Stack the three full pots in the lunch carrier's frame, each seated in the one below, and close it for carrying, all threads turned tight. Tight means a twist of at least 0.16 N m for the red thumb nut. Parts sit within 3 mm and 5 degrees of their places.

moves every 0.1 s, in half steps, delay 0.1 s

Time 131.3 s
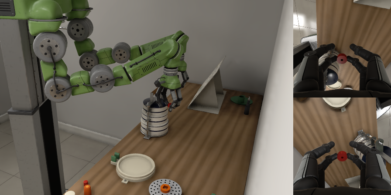C523 R524626531500600500429500570037t518474647i518526647m482518645r482481646e454590516 L541629604501600500596499473037t519527646i518474646m482481645r482519646e466584604

B451511500
B461508500
B474506500
B487503500
hold
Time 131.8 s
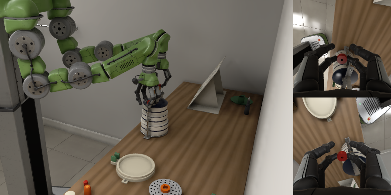C523 R506625536500600499429501570037t518474647i518526647m482518645r482481646e436590521 L523628609501600500596499473037t519527646i518474646m482481645r482519646e448584609

L507504495500500502500
hold
hold
hold
hold
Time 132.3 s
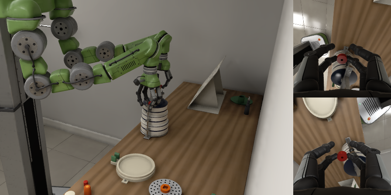C523 R508626535500600500429500570037t518474647i518526647m482518645r482481646e436590521 L525629608500600500596500473037t519527646i518474646m482481645r482519646e449584609

hold
L500500500
hold
hold
R496486507500488500500 L500482490500504500500
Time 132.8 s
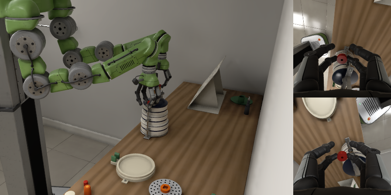C523 R507626536500600500429500570037t518474647i518526647m482518645r482481646e436590521 L524629609500600500596500473037t519527646i518474646m482481645r482519646e448584609

R493474515500476500500e499470506 L503464476500510500500e507490495
R492472527500468500500 L513456452500516498500
R491480533500464500500 L519462432500520500500
R493490533500468500500 L519476432500518500500
R496494528500474500500 L515490450500512500500
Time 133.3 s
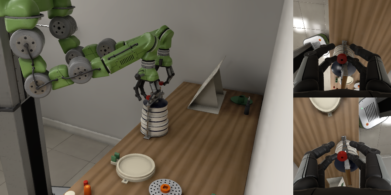C523 R506621542500600499413500549037t518474647i518526647m482518645r482481646e436584524 L528621596500600500592500460037t519527646i518474646m482481645r482519646e454579604

R496498520502484500500 L508500473500506500500
hold
L496498499
hold
hold
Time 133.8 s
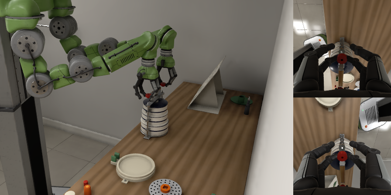C523 R506621545500600500410500543037t518474647i518526647m482518645r482481646e436583525 L529621593500600500591500458037t519527646i518474646m482481645r482519646e455578602

hold
hold
hold
hold
L496498501
hold
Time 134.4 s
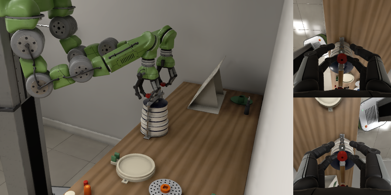C523 R506621545500600500410500543037t518474647i518526647m482518645r482481646e436583525 L529621593500600500591500458037t519527646i518474646m482481645r482519646e455578602

hold
hold
R497508497 L497508497
R497516495 L497516497500502500500
R497520493 L497520497
R499516496500496498500 L496516499500498500500
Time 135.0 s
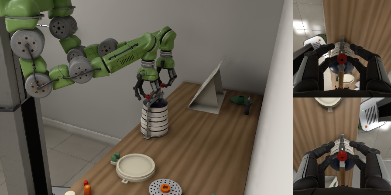C523 R506623544500600500410500543037t518474647i518526647m482518645r482481646e435586524 L529623593500600500590500457037t519527646i518474646m482481645r482519646e454580602

R498510498500484498500 L494512499500484500500
R500504498500470500500 L494506501500470500500
R502502498500462500500 L491502502500462500500
R504502499500462500500 L491502502500462500500
R504502499500462500500 L492502500500462500500
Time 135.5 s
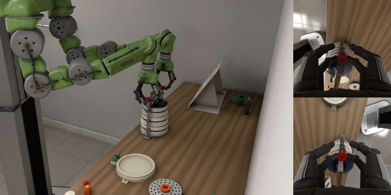C523 R507626544500600500403500522037t518474647i518526647m482518645r482481646e436586524 L528626593500600500597500477037t519527646i518474646m482481645r482519646e454584603

R504502499500462500500 L490502500500462500500
R504502499500462498500 L490500500500462500500
R504502499500462498500 L490500498500462500500
R504502499500462498500 L490502498500462500500
R504502501500462500500 L492502498500462500500
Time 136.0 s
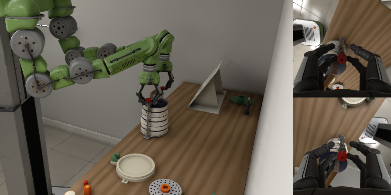C523 R509627544500600500401500488037t518474647i518526647m482518645r482481646e436584524 L526627593500600500599500512037t519527646i518474646m482481645r482519646e453587603

R502502500498462500500 L492502498500462500500
R503500503498462500500 L492502498500462500500
R503502503500460500500 L491504496500462500500
R503502503500464500500 L493504496500464500500
R500500500500478500500 L495502497500476500500
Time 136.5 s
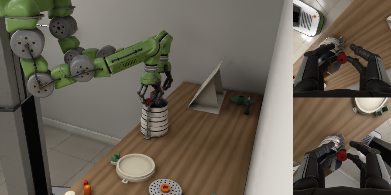C523 R510628544500600500411500454037t518474647i518526647m482518645r482482646e438582525 L525628592500600500589500545037t519527646i518474646m482481645r482519646e452590602

L496498499
hold
hold
R498500500
hold
